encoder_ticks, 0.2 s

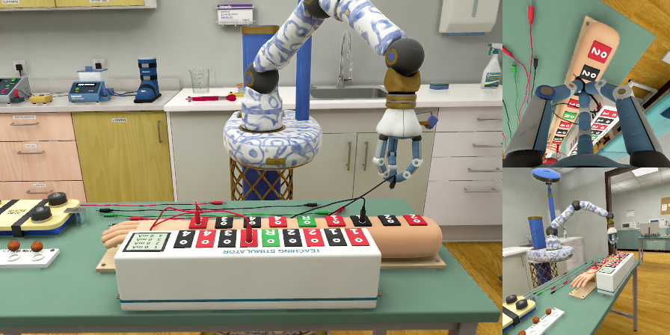R joints -39 44 -14 77 7 55 33, 567 278 984, 12 -1 -99, 98 -13 12, 5, tips 0 -15 146, 8 2 142, -9 2 143. Torso joints 581. Base. Camera 1356 -24 1297, -94 -1 -34, -1 100 -2
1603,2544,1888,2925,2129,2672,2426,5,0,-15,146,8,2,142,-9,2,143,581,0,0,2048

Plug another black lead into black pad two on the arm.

1579,2484,1880,3033,2073,2525,2361,0,0,-12,146,-4,-1,135,3,0,136,581,0,0,2048
